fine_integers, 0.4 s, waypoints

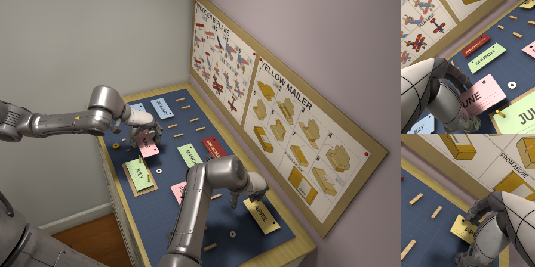R 687 -256 73, -1 0 -100, 99 -15 -1, 66, tips 12 10 134, 26 92 136, 7 93 136, -11 44 71. L 540 107 79, 0 0 -100, -99 15 0, 54, tips 13 -15 134, 26 -85 135, 7 -85 136, -11 -44 69. Base. Camera 223 -576 868, 45 55 -70, 81 -58 7
68698,-25563,7284,-23825,-20384,112,6635,1189,967,13388,2557,9185,13568,688,9260,13571,-1065,4356,7109,54040,10705,7931,-20421,23871,-33,5436,1268,-1472,13421,2580,-8523,13547,669,-8532,13557,-1090,-4355,6947,0,0,0

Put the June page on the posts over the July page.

72173,-30478,4510,-23894,-20423,30,6646,1221,970,13393,2554,9203,13568,684,9305,13575,-1063,4357,7046,54031,10698,7939,-20427,23884,-26,5228,1277,-1622,13414,2575,-8432,13542,669,-8441,13546,-1091,-4337,6881,9,4,3
